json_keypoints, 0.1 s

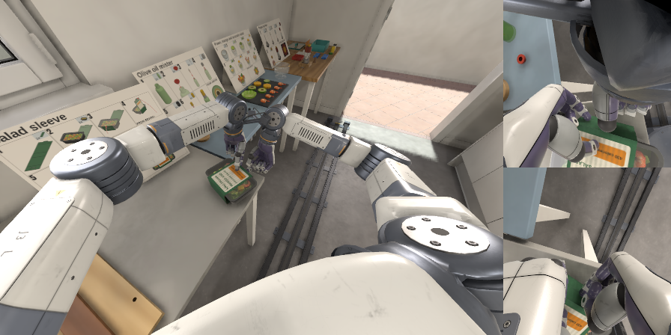R 493 -175 818, -26 80 -53, 17 -51 -85, 0, tips 21 44 80, 17 48 125, 6 43 74, -10 40 66, -22 39 59. L 521 -154 833, -48 25 -84, -75 38 54, 20, tips 10 -19 124, 16 -64 124, 7 -44 70, -10 -41 62, -21 -40 56. Base. Camera 120 -30 1303, 60 -26 -76, -40 -92 0
{"right": {"points": [524.3, -271.4, 882.0, 491.1, -169.9, 826.3, 494.4, -180.0, 809.4], "thumb": [21.5, 43.8, 80.3], "index": [17.1, 48.1, 124.6], "middle": [6.0, 43.5, 74.2], "ring": [-10.0, 40.3, 66.1], "little": [-22.0, 38.9, 59.4]}, "left": {"points": [579.2, -183.3, 934.0, 506.2, -146.3, 844.0, 536.2, -161.5, 822.3], "thumb": [10.1, -19.0, 124.3], "index": [15.6, -64.4, 123.8], "middle": [6.6, -43.6, 69.8], "ring": [-10.3, -40.7, 62.1], "little": [-21.2, -39.7, 56.3]}, "base": [0.0, 0.0, 0.000]}

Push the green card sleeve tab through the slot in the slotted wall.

{"right": {"points": [530.6, -284.3, 883.9, 497.6, -183.4, 827.0, 500.9, -193.8, 810.3], "thumb": [21.5, 43.9, 80.3], "index": [17.0, 47.9, 124.9], "middle": [6.1, 43.6, 74.6], "ring": [-10.1, 40.5, 66.5], "little": [-21.9, 38.9, 59.3]}, "left": {"points": [578.5, -184.9, 929.9, 511.3, -151.1, 835.5, 530.7, -160.9, 821.7], "thumb": [15.2, -24.5, 124.3], "index": [15.6, -68.4, 124.8], "middle": [6.6, -43.6, 71.3], "ring": [-10.3, -40.7, 64.1], "little": [-21.2, -39.7, 57.8]}}
